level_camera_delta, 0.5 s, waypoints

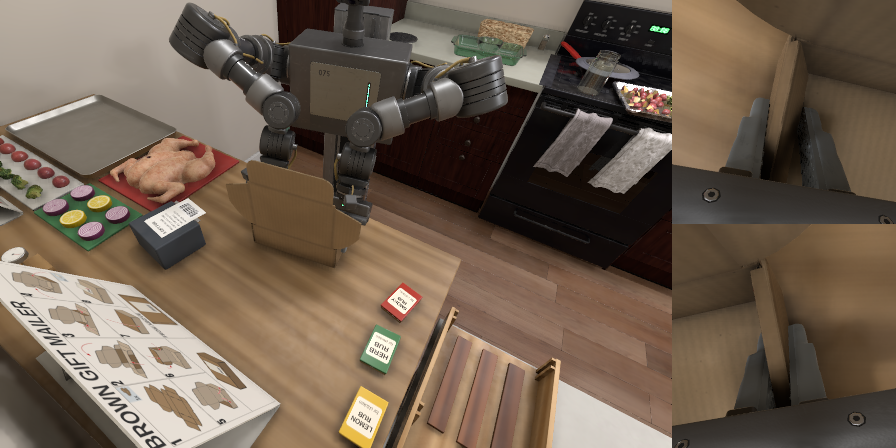R -149 614 595, -17 86 -48, -94 0 33, 9. L 43 608 529, -16 88 -44, -94 0 33, 23. Base. Camera 642, 5 71 70, 100 -6 0

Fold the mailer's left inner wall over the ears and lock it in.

R501500499499500500491 L508498497502500499484
